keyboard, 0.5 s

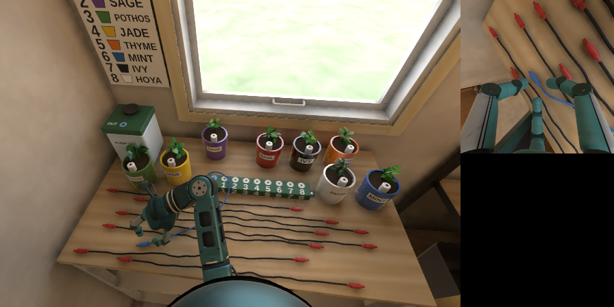R -237 652 265, -48 87 -14, 84 49 22, 36, tips 0 -26 153, 23 13 152, -23 13 152. Base. Head 6 48. Camera 712, 0 75 66, 100 0 0

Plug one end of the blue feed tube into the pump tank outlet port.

> a10 f23 s9 k2 e6 j10 x20 thumb 0 7 -2 index -8 -5 -2 middle 9 -5 -2
